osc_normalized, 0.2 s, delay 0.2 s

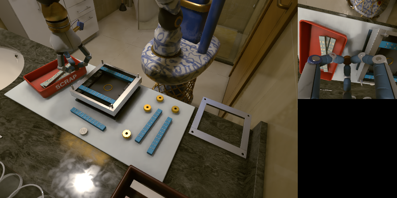R 520 -85 78, 0 0 -100, 12 99 0, 17, tips 0 -17 132, 15 8 132, -14 8 132. Camera 722 414 481, -51 -39 -77, -65 76 4

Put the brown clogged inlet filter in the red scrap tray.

[0.025, -0.150, -0.033, -0.010, 0.001, -0.091, 0.97, 0.000, 0.000, 0.000, -0.001, 0.000, 0.000, -0.001, -0.001, 0.001]
